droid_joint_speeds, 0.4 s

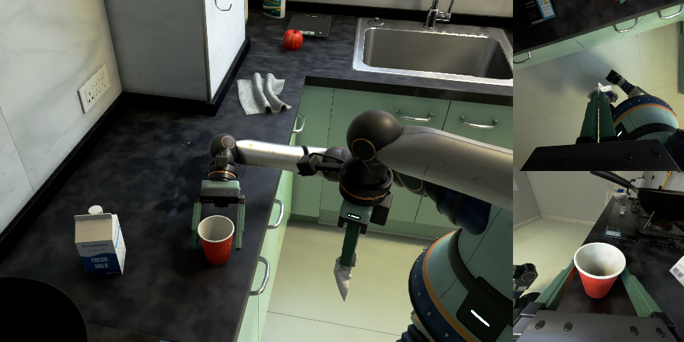R joints -8 54 34 88 -65 85 -67, 414 -423 46, 53 75 -40, 81 -58 -1, 80. L joints 145 -19 -112 63 -25 85 13, 324 -150 219, 0 -3 -100, -82 -57 2, 2. Torso joints 197. Camera 705 174 782, -42 -65 -63, -84 55 0

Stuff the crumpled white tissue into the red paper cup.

[0.02, -0.02, -0.06, 0.03, -0.02, -0.05, 0.01, 0.00, 0.00, 0.00, 0.00, 0.00, 0.00, 0.00, 0.00, 1.00, 0.000]
